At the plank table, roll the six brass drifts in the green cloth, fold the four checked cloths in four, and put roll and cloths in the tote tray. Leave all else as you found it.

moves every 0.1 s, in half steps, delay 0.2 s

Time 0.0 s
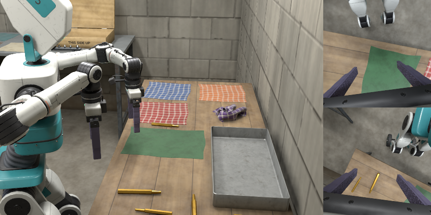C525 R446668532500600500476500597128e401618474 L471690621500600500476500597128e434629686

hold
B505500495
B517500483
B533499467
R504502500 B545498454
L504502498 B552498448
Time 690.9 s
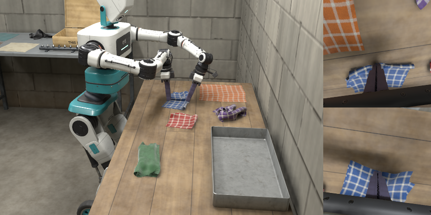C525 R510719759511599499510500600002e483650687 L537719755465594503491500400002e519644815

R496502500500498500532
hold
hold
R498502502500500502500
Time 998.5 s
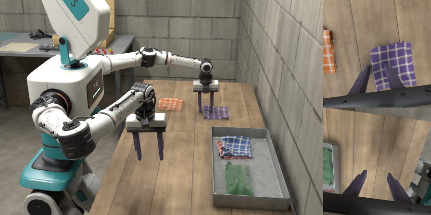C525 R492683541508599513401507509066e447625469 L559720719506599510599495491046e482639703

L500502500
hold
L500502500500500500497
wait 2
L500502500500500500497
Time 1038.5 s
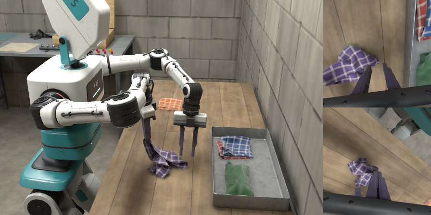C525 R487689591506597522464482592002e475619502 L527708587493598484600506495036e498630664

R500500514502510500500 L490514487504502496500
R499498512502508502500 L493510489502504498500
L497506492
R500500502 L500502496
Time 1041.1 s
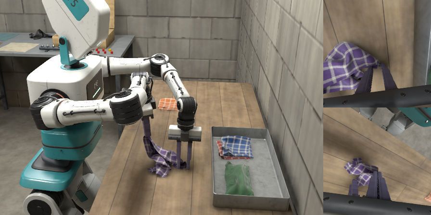C525 R487689596508597523475479595002e477618505 L524720582497599486600502490027e499635659

L500504500500500500497
hold
L502504500500500500497
hold
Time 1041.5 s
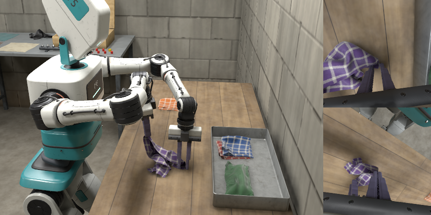C525 R487689596508597523475479595002e477618505 L523720582497599486600502490021e499635659

L500504500500500500497
hold
L500504502500500500497
hold
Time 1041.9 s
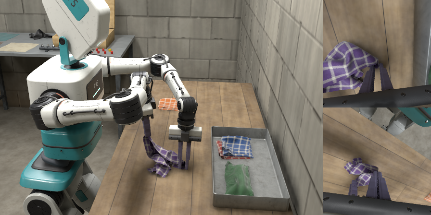C525 R487689596508597523475479595002e477618505 L524720582496599486600502491016e499635659

L498504500500500500497
hold
L498504502500500500497
hold
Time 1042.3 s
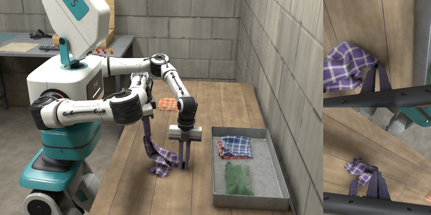C525 R487689596508597523475479595002e477618505 L524720582497599486600502491011e499635659

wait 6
L500504502
hold
hold
hold
hold
L498502500
hold
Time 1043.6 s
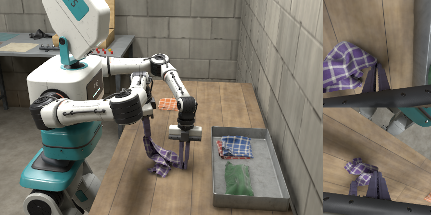C525 R487689596508597523475479595002e477618505 L524720582497599486600502491007e499635659

L500502500500500500495
hold
hold
hold
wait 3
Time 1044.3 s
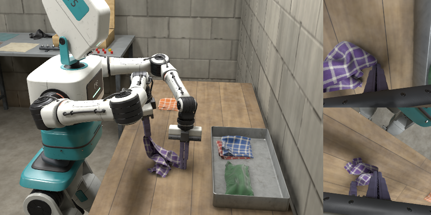C525 R487689596508597523475479595002e477618505 L524720582497599486600502491002e499635659

hold
L500496502
L502490502
L502484500
L504480500
L504480500500498500500
L506480501500494500500
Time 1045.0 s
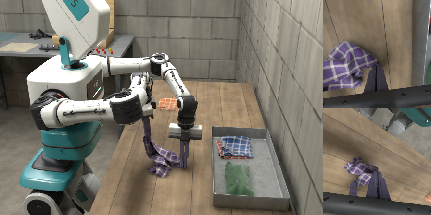C525 R487689596508597523475479595002e477618505 L524718582497599486600502491002e499634659

L506480503500490500500e500484500
L506480503500488500500e498484504
L506482503500488500500e498488504
L506482503500490500500e500490500
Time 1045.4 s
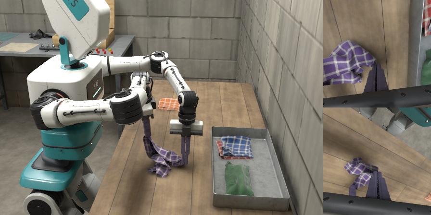C525 R487689596508597523475479595002e477618505 L525714583497599486600502495002e499631660

L506484503500490500500e500490500
L506486501500492500500e498490502
L506486501500492500500
L504488502500492500500
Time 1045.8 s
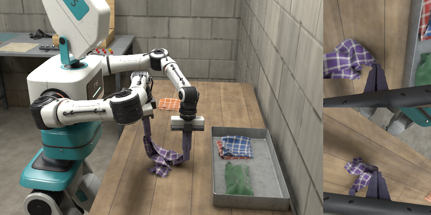C525 R487689596508597523475479595002e477618505 L526710583499599486600502503002e498629661

L502492502
hold
hold
hold
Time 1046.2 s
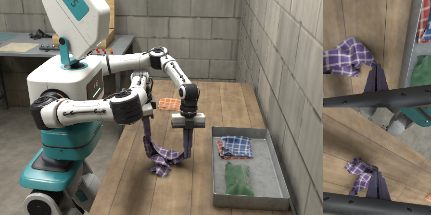C525 R487689596508597523475479595002e477618505 L527707583499599486600502508002e498627661

hold
R498496500500502500500 L504492502500490500500
R496490500498504500500 L508480501500480500500
R496484500498506500500 L510472503500474500500
R496482502498508502500e497478508 L513468505500470500500
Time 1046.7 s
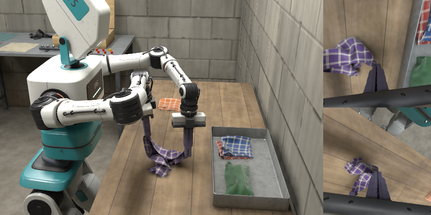C525 R487688595508597523476480595002e477618505 L528706584500599486599502513002e498627661

R496480500496508502500e497476510 L513466505500468502500
R496480500496508502500 L515462504500466502500
R494480501496508502500 L514462502500464500500
R494480501496506502500 L512464503500464500500
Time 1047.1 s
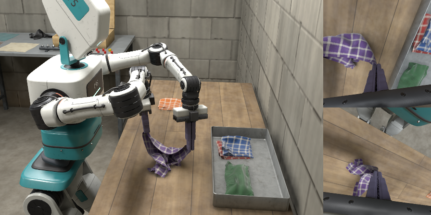C525 R486684596508598520481482597002e476614507 L531699585503599486593503536002e498623662

R496480500496506500500 L513464505500466500500
R496478500496508500500 L513464505500466502500e493474495
R496476500496508502500 L512464503500466502500e491470495
R496476500496508502500 L510462503500466500500
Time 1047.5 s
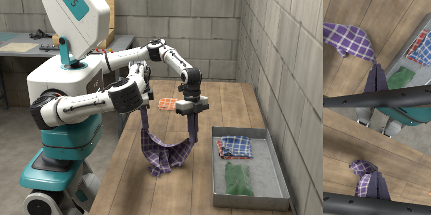C525 R485680596508598517487484598002e476611509 L534690585506599487580503559002e497618661

R494472501494508503500 L511456507498468500500
R496464500492508501500 L511448507498470502500
R496456502490508501500 L509442509498470504500
R494454503488508503500 L507438509498470502500
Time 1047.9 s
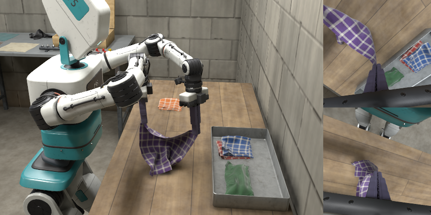C525 R484675596507599514492487599002e475607512 L536682586508599488565504576002e495613661

R496450502488508503500 L507436509498472502500
R496448502488508503500 L507436509498472502500e487468493
R496452502488508501500 L505440509498474502500e485468496
R496456502490508501500 L505444509498474502500e487474495
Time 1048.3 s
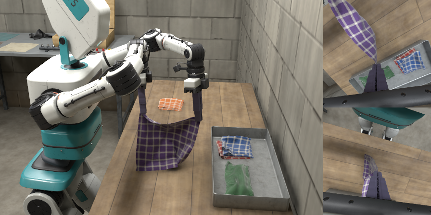C525 R483663597506600504499496600002e474600518 L538667588509599488544507590002e493607660

R498460502490508501500 L505450507498478502500e491480493
R498464500492506503500 L505456505498480502500e491482493
R498470500492506503500 L505462505498482502500e491484493
R498474500494504501500 L503466506498484502500
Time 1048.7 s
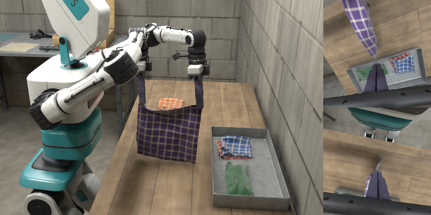C525 R482653597504600496505504600002e472594525 L539655590509599488527509596002e490601659

R498476502494504501500 L503472506498488502500
R498480502494504501500 L502476504500490500500
R500482500 L502478504500490500500
R498486500498502500500 L502482502500490500500
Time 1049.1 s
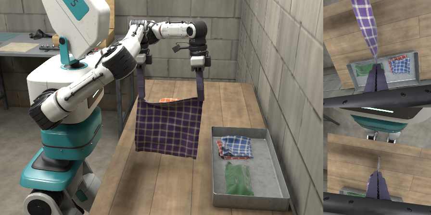C525 R482647597503600491508509599002e470591529 L540648591509599488516510598002e489598657

R498492500498502500500 L502490500
hold
hold
R502500500
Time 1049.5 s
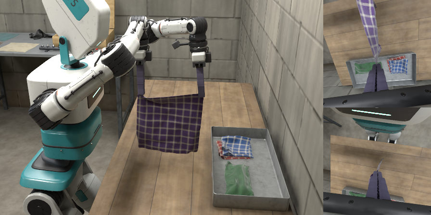C525 R482645597502599489509510599002e469590531 L540645592510599489510510599002e488597656

hold
hold
hold
hold
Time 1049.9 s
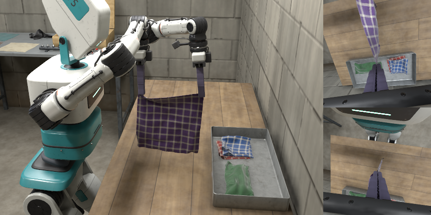C525 R482645597502599489509510599002e469590531 L540645592510599489510510599002e488597656

hold
hold
hold
hold
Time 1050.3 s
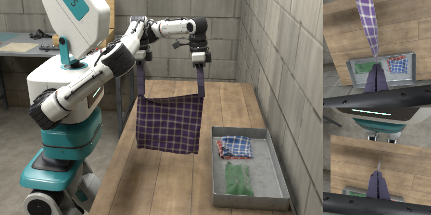C525 R482645597502599489510510599002e469590531 L540645592510599489510510599002e488597656

hold
hold
hold
hold
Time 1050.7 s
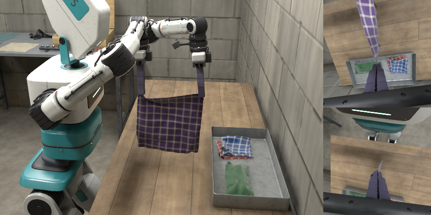C525 R482645597502599489510510599002e469590531 L540645592510599489510510599002e488597656

hold
hold
hold
hold
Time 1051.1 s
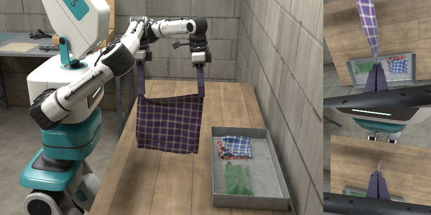C525 R482645597502599489510510599002e469590531 L540645592510599489510510599002e488597656

hold
hold
hold
hold
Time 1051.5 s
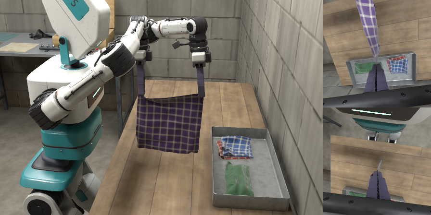C525 R482645597502599489510510599002e469590531 L540645592510599489510510599002e488597656

hold
R500510502 L500508502
R498520502 L500518504
R498528504 L500528504
R498532504e504506502 L500534504
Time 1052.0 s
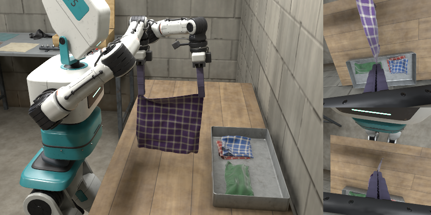C525 R482645597503599489510510599002e469590531 L540645592510599489510510599002e488597657

R498538504e504508502 L503540506
R498542500e508512499 L502542502
R499540488498500500500 L499540488496500500500
R499534474496500500500 L497534472
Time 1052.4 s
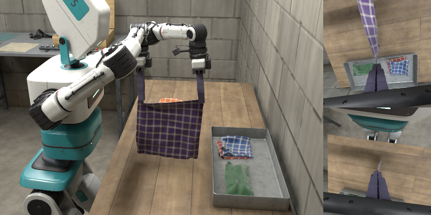C525 R481653598502599489509511599002e471592531 L540653593510599489510510599002e490600660

R496526462494500501500 L498526462494500501500e506508481
R495522456494500501500 L497522456494500501500e504506479
R497524458494502501500 L495522458492500501500
R497528460492502501500 L497528460492500501500
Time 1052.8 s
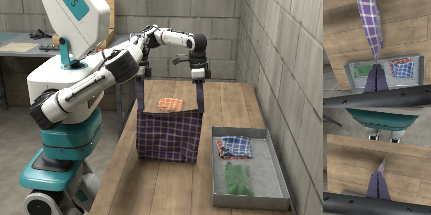C525 R481660593502599487509513599002e472594528 L540661588509599486510513599002e491603659

R496530462492500501500 L498532462494502501500
R498530462494500501500 L496530462494502501500
R498530464494500501500 L496530462492500499500
R496532464492500501500 L496532464492500499500
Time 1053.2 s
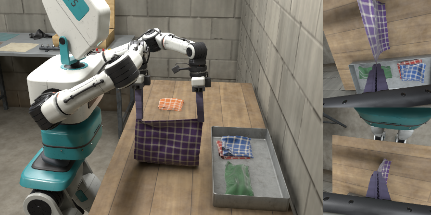C525 R480666584502598482510518598002e473596522 L539667579508598481511518598002e493606654

R496532464492500501500 L498532464492500501500
R498532464494500501500 L498532464494500501500
R498532464494500501500 L498532464494500501500e504514481
R496532464492502501500 L496532464492500501500
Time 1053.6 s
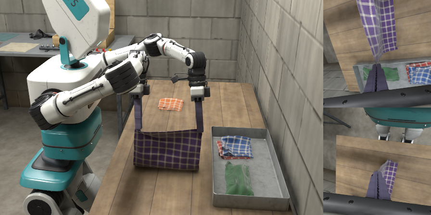C525 R479673576501597477510523597002e473599517 L538673571508597476511523597002e495611652

R496530464492502501500 L498530464492500501500
R498530464492500501500e498506484 L498532464494502499500
R498530464494500501500e498506484 L498530464494502499500
R496528466494500501500 L496528466492500501500
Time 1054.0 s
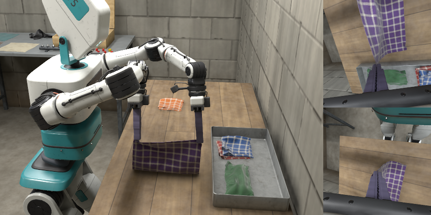C525 R479681568501596472510528595002e474602513 L538681563507595471511528595002e496615647

R497526470494500501500 L497526470492500501500
R499524474494500501500 L499524474
R499520476494500501500 L499518476496500500500
R497516478 L497518478496500500500
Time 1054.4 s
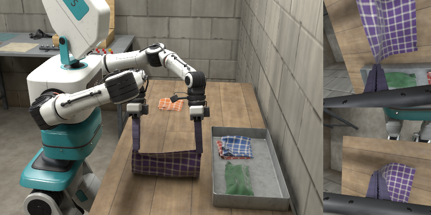C525 R478687561500595468510532594002e474604510 L537687555507594466512533594002e496619644

R498514482496500498500 L498514484496500500500
R498512486 L498512486496500500500
R499508492498500500500 L499508492
R500502498
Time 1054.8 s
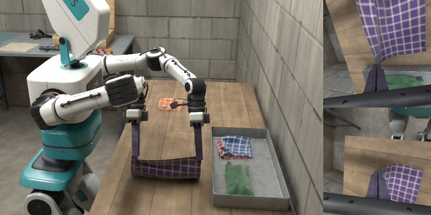C525 R478691556500594465510535593002e474606508 L537691551506593464512535593002e497623641

hold
hold
hold
hold
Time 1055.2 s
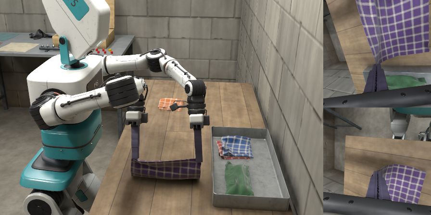C525 R477692555500593464510536593002e474606508 L536692550506593463512536593002e497624640

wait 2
R501500506 L501498508
R500500514 L500498516
R499498522498500500500 L499498524498500500500
R499498528 L499500530e502492536
R498502534498500500500 L500502536498502500500e502492538
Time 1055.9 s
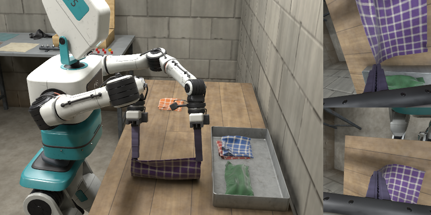C525 R477692557500593464510536593002e474606509 L536692551506593463512536593002e497623642

R498506538498500500500 L499506542498502500500e501494546
R501512540 L499512544e502502548
R500516538498500500500 L499516544498500502500
R498520536 L499520542498500502500
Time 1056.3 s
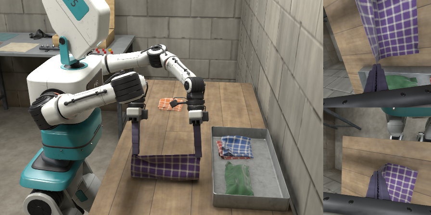C525 R477692564500593462510538592002e477607518 L536692559507592462513537592002e498622651

R500522538 L501522540
R500526536 L500526538
R500530534 L500530538
R500532532 L500532536
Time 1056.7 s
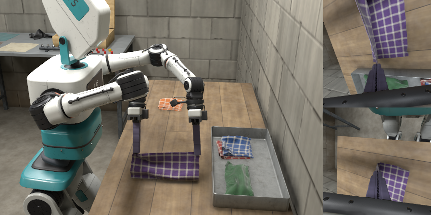C525 R477696572500592461510539592002e480610528 L536696569506592461513539591002e498624661

R502532532502500500500 L502534534
R501534530e503516530 L502534532502500500500e498504520
R501534528502500500500e503516530 L502534532e496504519
R501534526504500500500e503518526 L501532530502500500500e498512518
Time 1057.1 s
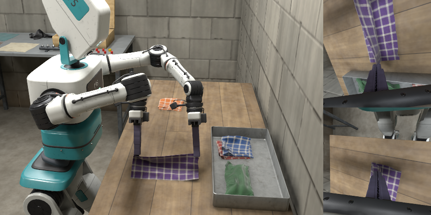C525 R477703580500592461510538592002e482614536 L537703577506592461513538591002e497627668

R503534524e503520524 L501534526502500500500
R502530520e502520520 L503532522502498500500
R502526518502500500500 L502526520502498500500
R500522516 L502522516502500500500
